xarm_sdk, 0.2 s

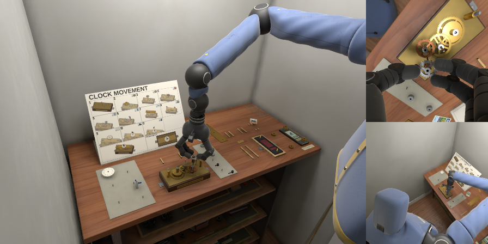R 649 -118 958, 0 0 -100, 99 15 0, 18, tips 0 -23 159, 15 20 160, -15 17 160. Base. Camera 293 613 1630, 42 -74 -53, -86 -52 4
arm.set_servo_cartesian([649.3, -117.9, 957.8, 180.0, -0.1, 98.9])
arm.set_gripper_position(102)
arm.move_thumb(0.0, -22.5, 158.5)
arm.move_index(15.2, 19.8, 159.8)
arm.move_middle(-15.2, 16.9, 159.9)
base.move(0.0, 0.0, 0.0)

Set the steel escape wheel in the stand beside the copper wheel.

arm.set_servo_cartesian([649.1, -118.0, 953.6, 180.5, -0.2, 98.9])
arm.set_gripper_position(83)
arm.move_thumb(0.0, -20.2, 157.5)
arm.move_index(15.2, 18.6, 158.8)
arm.move_middle(-15.2, 15.7, 158.9)
